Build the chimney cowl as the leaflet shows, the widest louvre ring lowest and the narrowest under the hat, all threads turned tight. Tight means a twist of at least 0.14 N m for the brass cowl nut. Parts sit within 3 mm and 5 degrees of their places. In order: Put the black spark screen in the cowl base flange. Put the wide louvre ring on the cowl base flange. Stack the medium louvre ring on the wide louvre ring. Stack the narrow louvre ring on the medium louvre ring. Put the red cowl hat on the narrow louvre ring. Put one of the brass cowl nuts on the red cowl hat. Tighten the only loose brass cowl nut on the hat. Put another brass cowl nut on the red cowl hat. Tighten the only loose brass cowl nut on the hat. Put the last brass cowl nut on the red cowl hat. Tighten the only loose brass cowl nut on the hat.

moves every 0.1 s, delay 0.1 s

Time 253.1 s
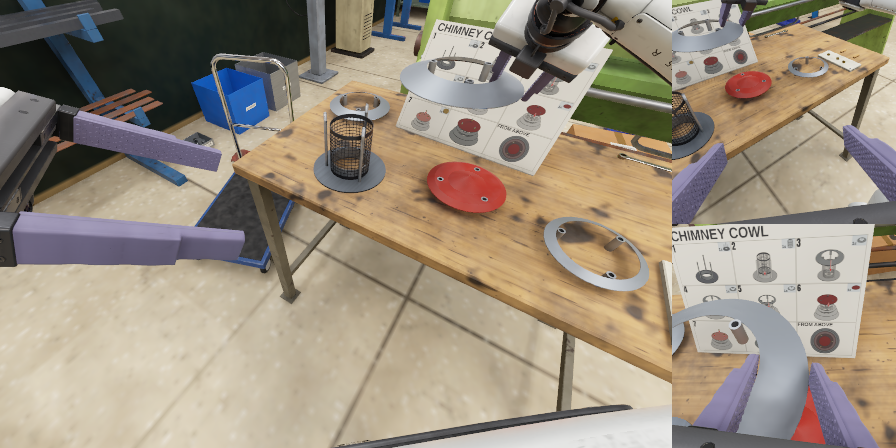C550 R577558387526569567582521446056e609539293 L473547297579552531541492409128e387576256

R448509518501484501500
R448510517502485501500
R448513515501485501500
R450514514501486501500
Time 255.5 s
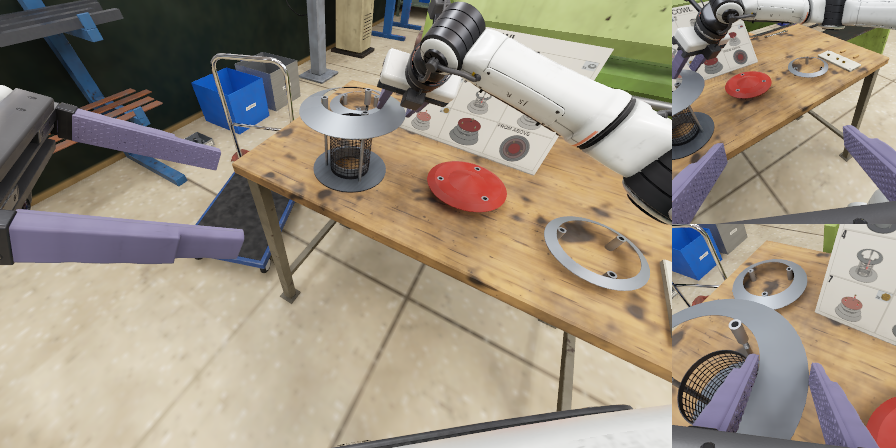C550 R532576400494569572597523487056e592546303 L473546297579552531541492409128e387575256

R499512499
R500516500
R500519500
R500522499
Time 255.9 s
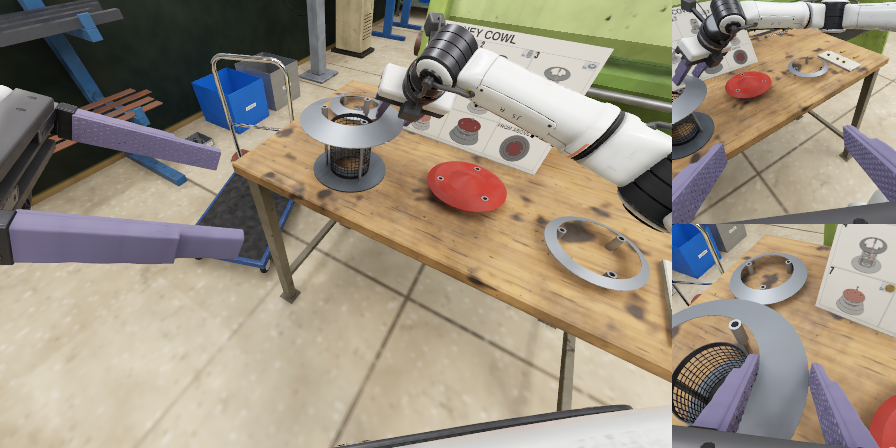C550 R532583400493569572597523487056e592550303 L473546297579552531541492409128e387575256

R499522499
R499522500
R499522500e500506498
R499522499
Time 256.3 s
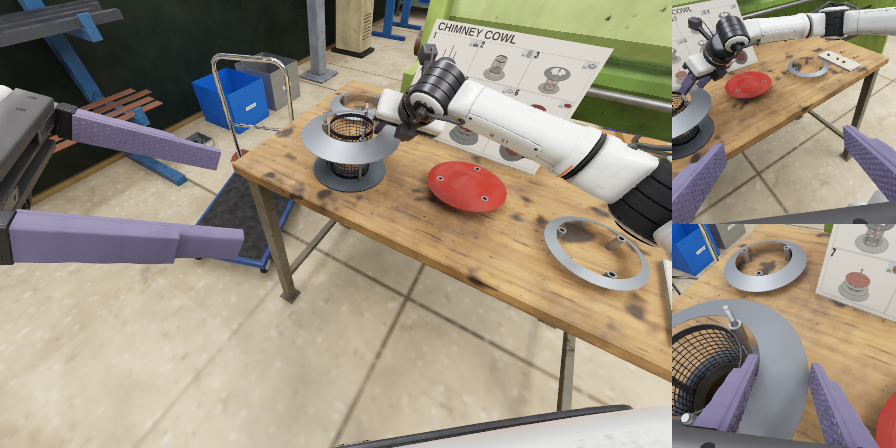C550 R532594400494569572597522487056e592554301 L473546297579552531541492409128e387576256

R499521499
R500524499
R499522500
R499521500
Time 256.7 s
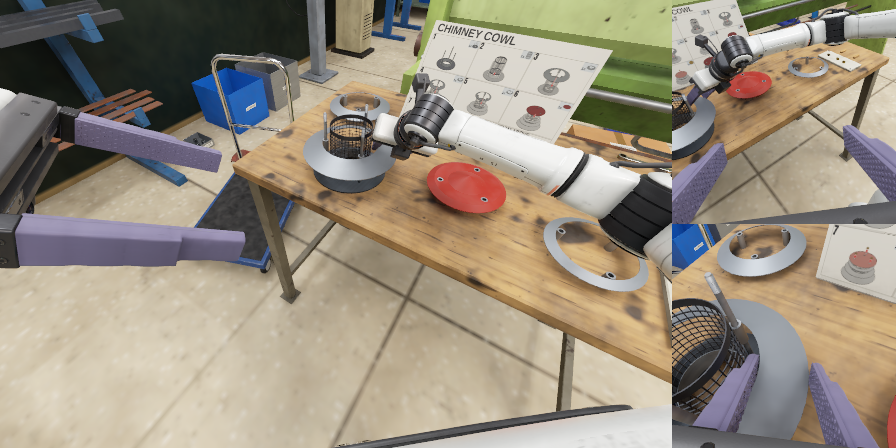C550 R532605400494569572597523487056e592559300 L473547297579552531541492409128e387576256

R499519499
R500517499
R500512500
R499507500
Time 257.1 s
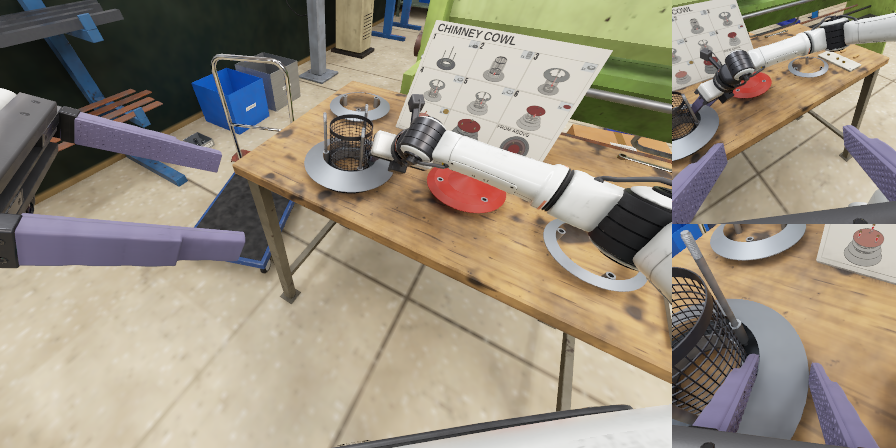C550 R532613400493569572597523487056e591562300 L473547297579552531541492409128e387576256

R499503500
R499501499
hold
hold
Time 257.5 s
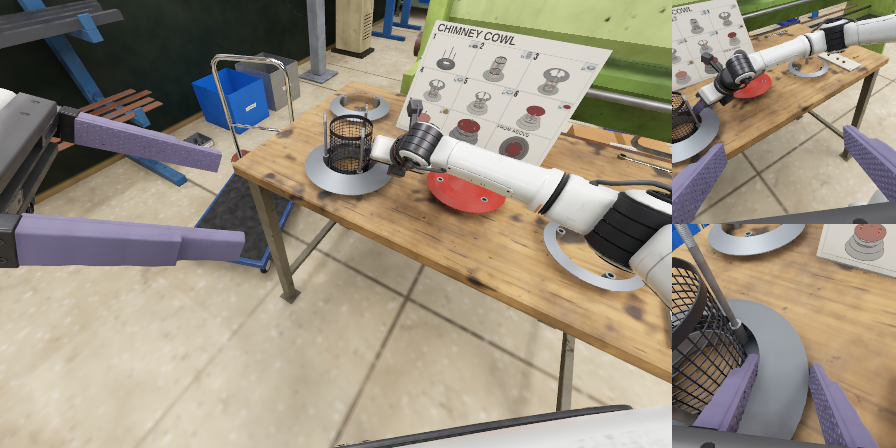C550 R532614400494569572597523487056e590563299 L473547297579552531541492409128e387576256

hold
hold
R500500500500500500510
R500500500500500500504
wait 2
R498499498
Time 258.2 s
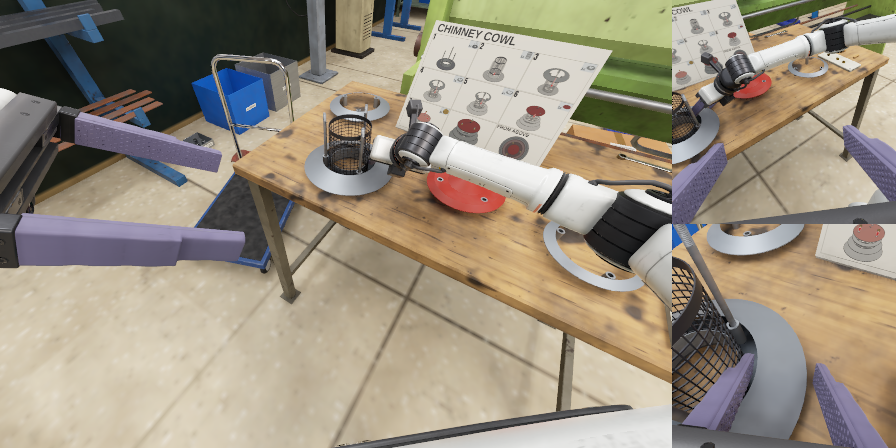C550 R532614400494569572597522487066e590563300 L473547297579552531541492409128e387576256

R499497496
R502494493
R503489488
R502485485
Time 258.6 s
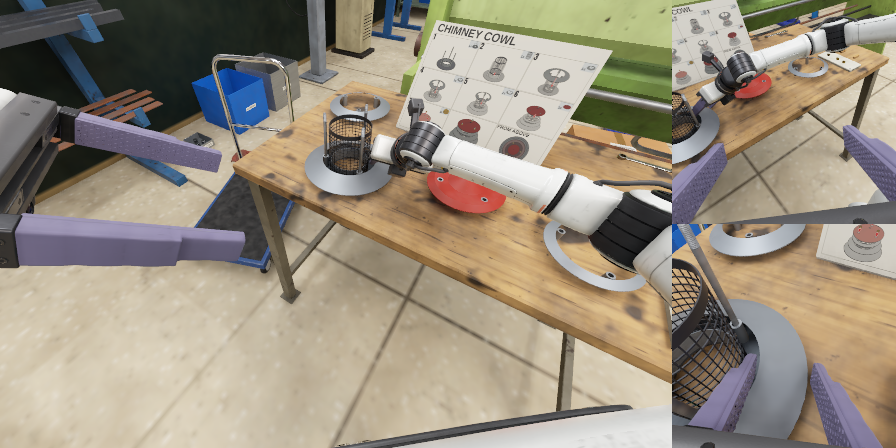C550 R532612398494569572597523487060e593562299 L473547297579552531541492409128e387576256

R503483483
R505480484
R510477487
R517475491500499498500
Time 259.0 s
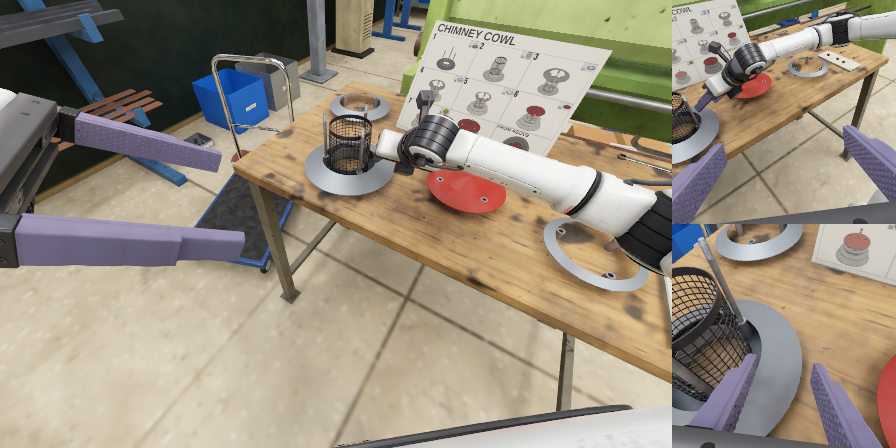C550 R534603391494569572597523487060e599559296 L473547297579552531541492409128e387576256

R525474496500498495500e518482494
R532474501500497492500
R537476504500495488500
R541478504499494485500
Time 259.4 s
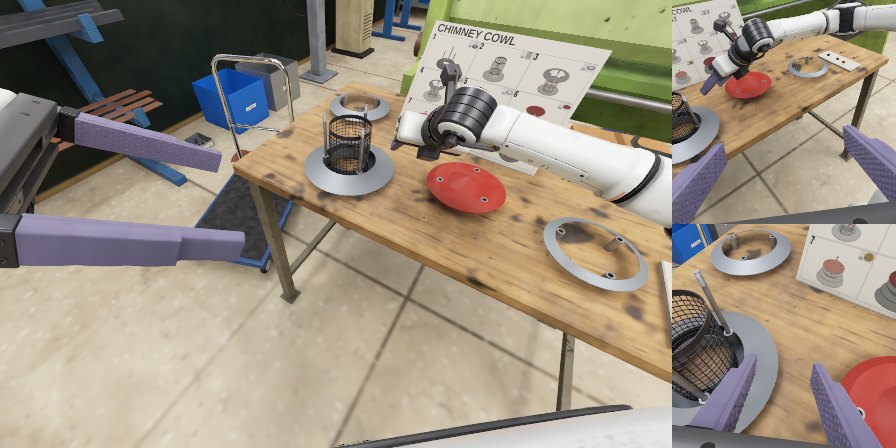C550 R546592389497569573599513491060e607551293 L473547297579552531541492409128e387576256

R544478504498495484500
R544481502498495484500
R540486499497495485500
R532492497497496488500
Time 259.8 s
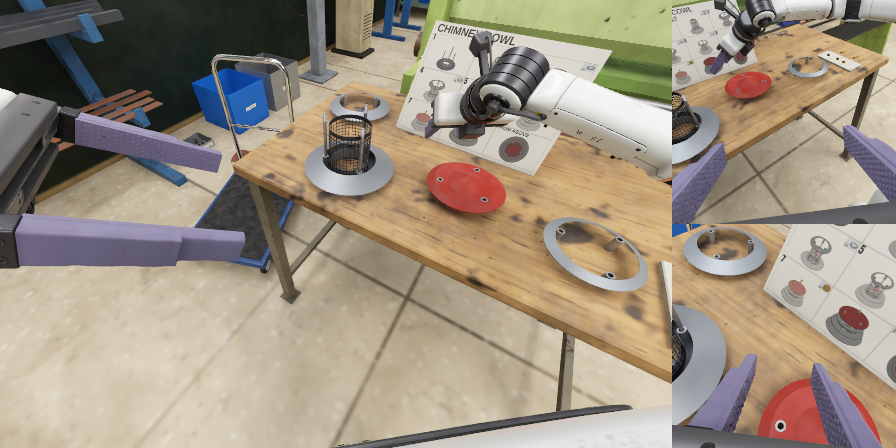C550 R565583391508570571599489500060e613545290 L473547297579552531541492409128e387576256

R521496497498498492500
R511499498499499495500
hold
hold
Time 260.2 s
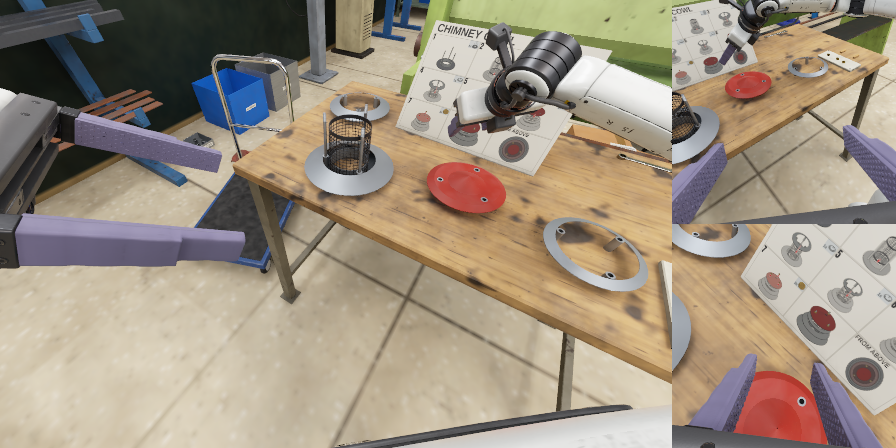C550 R573582390513571569598478504060e615544288 L473547297579552531541492409128e387576256

R500500500
R500500500
B503500502
B511500507
B523500514
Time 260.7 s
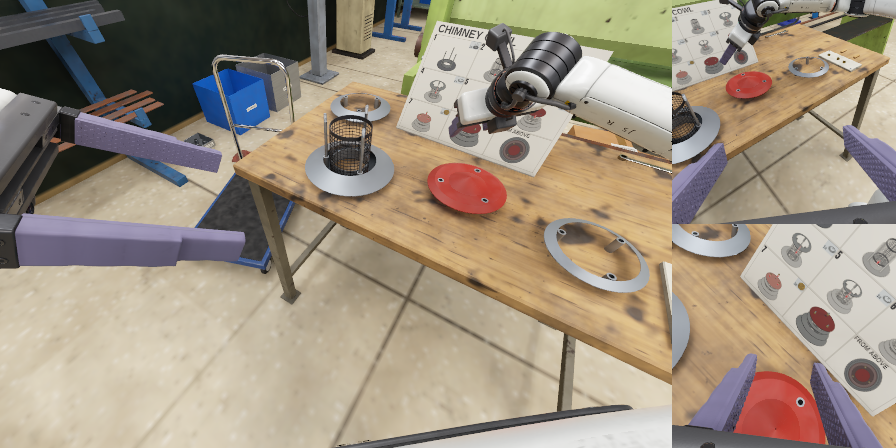C549 R573581390513570570598478503060e615544289 L473547297579552532541493409128e387576257

B535501522
R499502502 B545501529
R498501502 B553502534
B559502537
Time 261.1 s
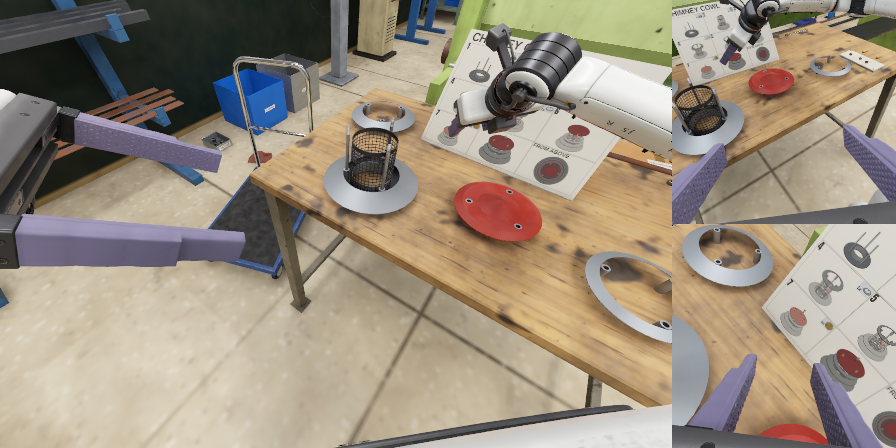C549 R573582390513571570598479503060e615544288 L473547297579552532541492409128e387576256

B562502540
B563502541
B562502540
L499500499 B558502537
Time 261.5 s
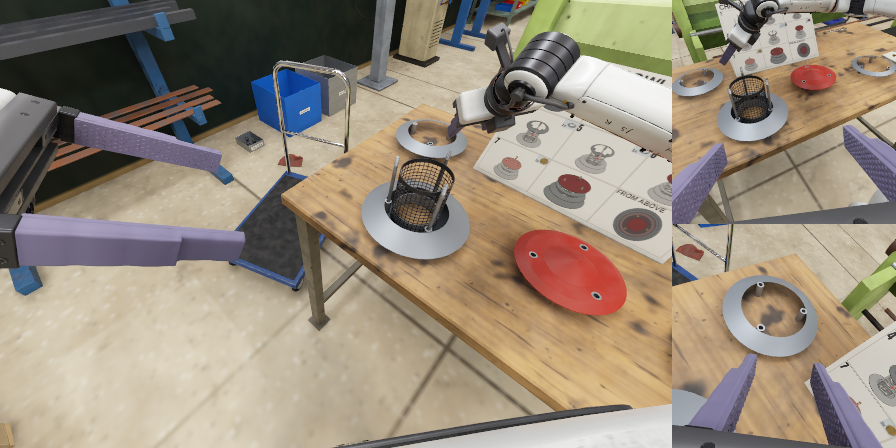C550 R573582390513571569598478503060e615544288 L473547297579552531541492409128e387576256

B552502534
B544502529
B535501522
B523500515
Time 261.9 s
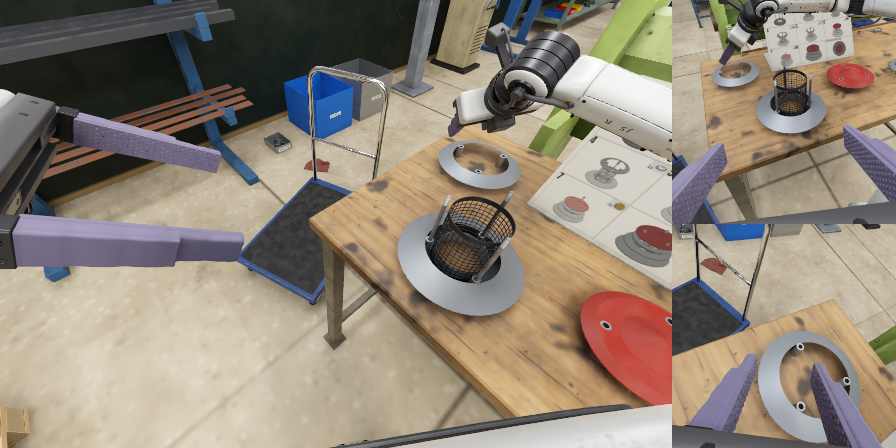C550 R573582390514571569598478503060e615544288 L473547297579552531541492409128e387576255

R502499498 L502499499 B511500508
hold
hold
L500500500
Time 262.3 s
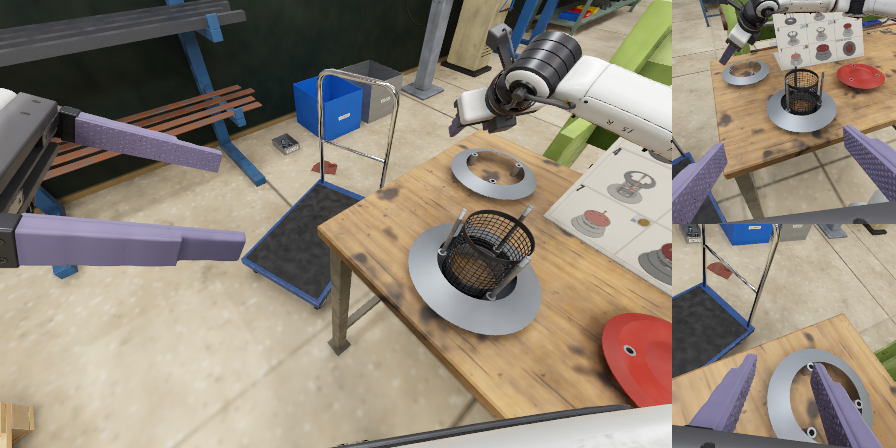C549 R573582390513571570598478503060e615544288 L474547297579552531541492409128e387576256

hold
hold
hold
R503503496499500498497
R506508492499499496500
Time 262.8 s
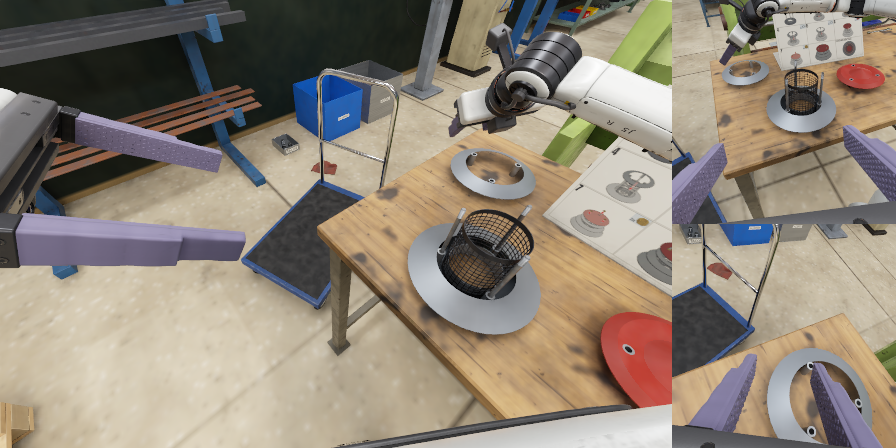C550 R573582389514571569598478503060e615544288 L474547297579552531541492409128e387576256

R509515488499499494500
R510519485498499492500
R507518487497498493500
R503514492498499495500
